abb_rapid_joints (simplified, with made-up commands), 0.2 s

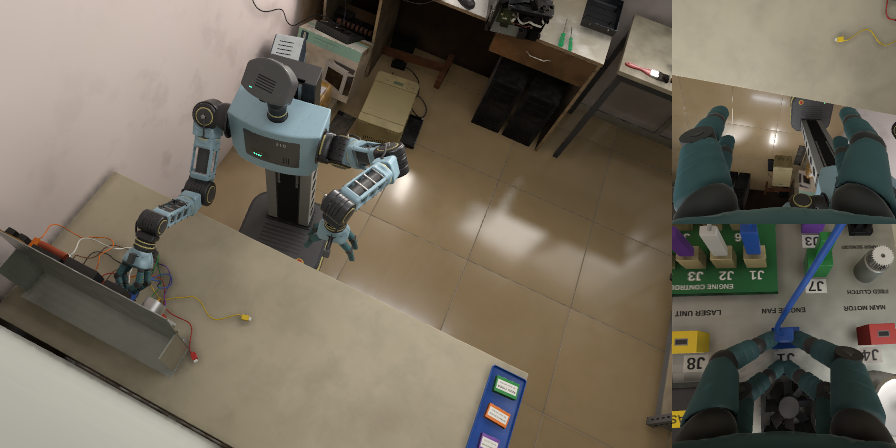R joints 40 -4 3 94 -8 -75 -86, 691 -258 255, 85 -10 -52, 14 99 4, 10, tips 18 -12 129, 19 14 129, -19 4 129, -19 -5 130. L joints 153 40 -129 74 -50 110 -66, 450 301 462, 0 0 -100, 0 -100 0, 112, tips 19 66 131, 19 -66 131, -19 -66 131, -19 66 131. Torso joints 644. Base. Camera 1040 372 1730, -46 -5 -89, -27 96 8
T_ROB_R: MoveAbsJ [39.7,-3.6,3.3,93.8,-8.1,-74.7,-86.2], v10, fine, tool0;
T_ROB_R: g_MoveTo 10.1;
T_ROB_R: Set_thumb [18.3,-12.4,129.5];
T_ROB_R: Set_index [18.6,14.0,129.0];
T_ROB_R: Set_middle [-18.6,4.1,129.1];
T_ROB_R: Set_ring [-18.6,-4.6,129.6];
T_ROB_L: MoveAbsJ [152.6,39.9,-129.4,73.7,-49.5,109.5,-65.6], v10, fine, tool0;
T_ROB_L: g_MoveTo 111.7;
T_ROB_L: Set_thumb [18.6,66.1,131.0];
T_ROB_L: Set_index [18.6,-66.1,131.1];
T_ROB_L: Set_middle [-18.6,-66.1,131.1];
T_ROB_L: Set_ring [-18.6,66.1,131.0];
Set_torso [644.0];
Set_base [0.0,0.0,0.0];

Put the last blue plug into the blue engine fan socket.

T_ROB_R: MoveAbsJ [40.4,-3.3,3.5,91.4,-7.9,-72.3,-86.2], v50, fine, tool0;
T_ROB_R: g_MoveTo 0.0;
T_ROB_R: Set_thumb [18.3,22.7,103.6];
T_ROB_R: Set_index [18.6,-32.9,86.1];
T_ROB_R: Set_middle [-18.6,-38.6,81.3];
T_ROB_R: Set_ring [-18.6,39.3,80.7];
T_ROB_L: MoveAbsJ [152.1,39.5,-129.4,73.1,-49.5,109.5,-65.8], v20, fine, tool0;
Set_base [0.2,0.1,0.0];
